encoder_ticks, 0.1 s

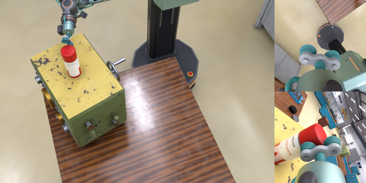R joints 127 91 104 84 58 12 12, 499 -725 1391, 95 -28 -15, 6 -29 95, 40. L joints 165 -12 36 64 23 -96 145, 459 -28 1420, 0 -3 -100, -76 -65 2, 40. Torso joints 718. Camera 1464 -715 2539, -48 15 -86, 32 95 -1
3488,3088,3232,3009,2710,2188,2184,40,3921,1907,2458,2776,2314,959,3697,40,718

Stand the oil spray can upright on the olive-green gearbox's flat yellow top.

3509,3106,3250,3041,2759,2196,2195,40,3922,1907,2458,2777,2315,960,3697,40,718
